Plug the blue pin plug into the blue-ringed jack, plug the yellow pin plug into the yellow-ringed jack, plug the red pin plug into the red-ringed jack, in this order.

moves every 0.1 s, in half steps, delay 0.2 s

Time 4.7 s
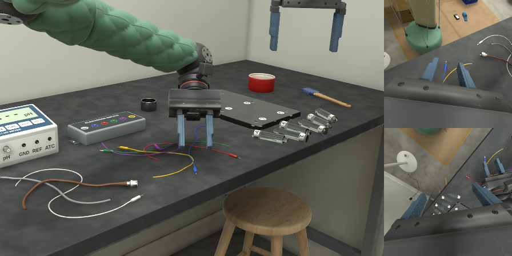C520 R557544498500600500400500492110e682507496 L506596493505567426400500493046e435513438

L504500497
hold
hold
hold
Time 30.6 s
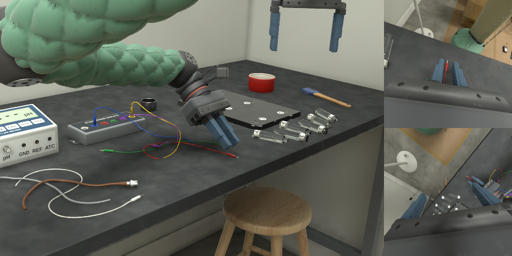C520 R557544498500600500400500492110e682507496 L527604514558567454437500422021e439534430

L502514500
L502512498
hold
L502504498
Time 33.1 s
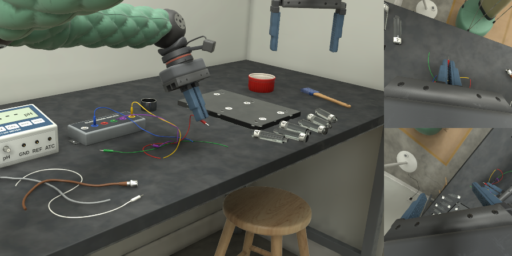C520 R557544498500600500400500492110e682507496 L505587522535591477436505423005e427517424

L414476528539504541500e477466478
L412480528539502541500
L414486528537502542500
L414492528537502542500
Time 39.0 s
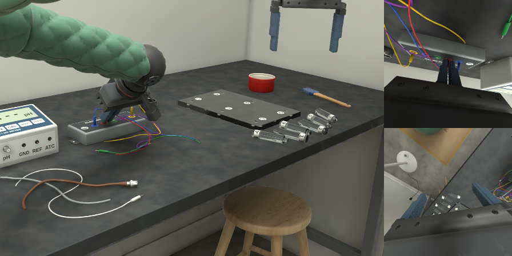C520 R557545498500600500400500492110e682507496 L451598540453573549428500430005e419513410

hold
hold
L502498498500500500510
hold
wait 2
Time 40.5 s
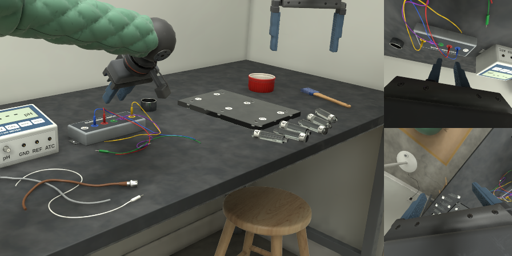C520 R557544498500600500400500492110e682507496 L459579532453573549428500431041e414505404

L510470490
hold
L504500499
hold
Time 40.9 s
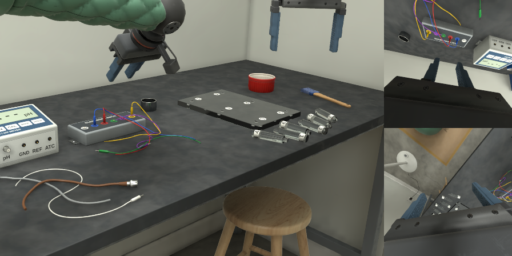C520 R557544498500600500400500492110e682507496 L461569529453574549428500430041e413503403

hold
hold
hold
L502500498
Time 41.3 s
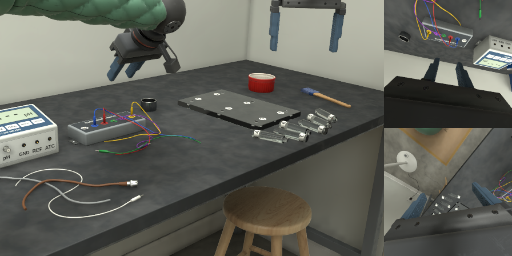C520 R557544498500600500400500492110e682507496 L462569529453574549428500430041e413503403

hold
hold
hold
hold
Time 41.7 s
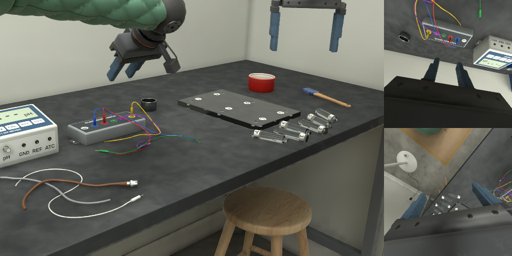C520 R557544498500600500400500492110e682507496 L462569529453574549428500430041e413503403

hold
hold
hold
hold
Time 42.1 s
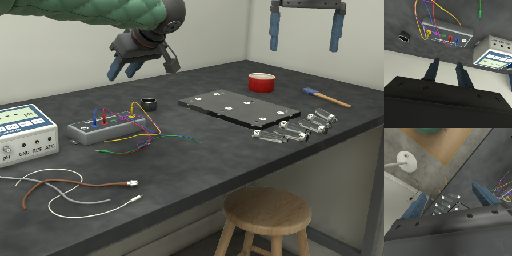C520 R557544498500600500400500492110e682507496 L462569529453574549428500430041e413503403

done
